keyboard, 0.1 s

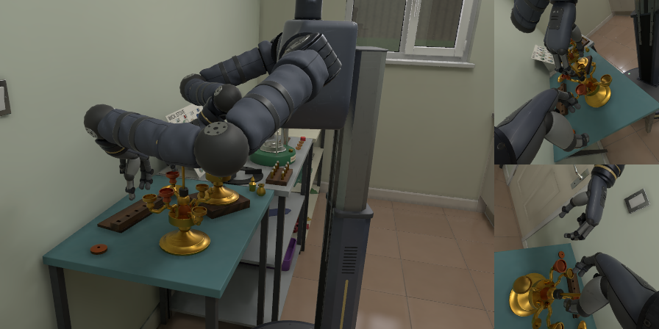R -159 381 1081, -10 94 31, -95 0 -31, 53, tips 15 13 124, 24 81 126, 6 81 125, -10 40 66, -21 40 59. L -259 403 948, 0 100 0, -23 0 -97, 50, tips 15 -14 125, 24 -79 125, 6 -80 126, -10 -41 66, -22 -40 60. Base. Camera 656, 1 33 94, 100 -3 0

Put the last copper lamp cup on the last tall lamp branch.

R> a9 r9 w20 q3 x1
